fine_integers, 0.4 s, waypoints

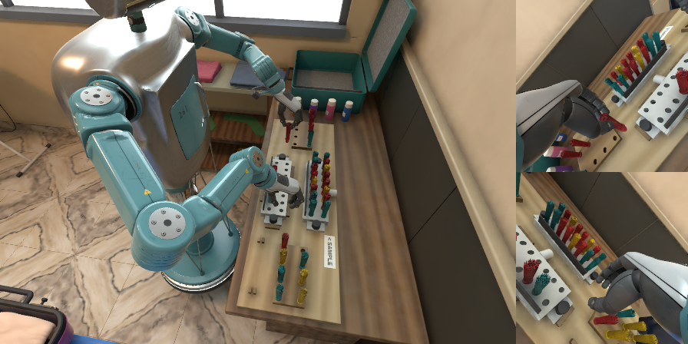R 443 -156 954, 0 0 -100, 98 22 0, 31, tips 15 24 124, 21 69 125, 4 70 125. L 421 188 982, 0 0 -100, -98 19 0, 12, tips 16 -33 124, 21 -60 126, 3 -60 125. Base. Camera 454 -644 1628, -12 66 -74, 98 17 -1
44259,-15565,95426,19622,24522,-22,3095,1531,2357,12409,2107,6949,12547,391,6955,12533,42071,18771,98195,19977,-24235,57,1249,1551,-3265,12404,2087,-6011,12555,332,-6017,12519,0,0,0

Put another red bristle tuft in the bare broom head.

50930,-27329,94648,19622,24508,-5,3101,1548,2350,12412,2100,6890,12547,393,6885,12528,39498,5546,96874,19948,-24247,41,14,1724,-5049,11802,2014,-4793,12139,427,-5485,12291,-2,8,0
